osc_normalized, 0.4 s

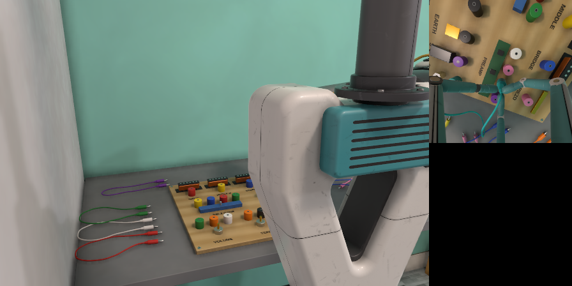R 600 -247 35, -1 0 -100, 99 -12 -1, 9, tips 0 -12 165, 9 6 164, -9 6 164. Base. Camera -292 259 516, 91 -28 -31, -29 -96 -1

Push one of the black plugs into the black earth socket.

[-0.032, -0.019, 0.347, 0.002, 0.000, 0.138, 0.71, 0.000, -0.001, 0.004, 0.001, 0.004, 0.000, -0.008, 0.001, 0.001, 0.000, 0.000, 0.000]
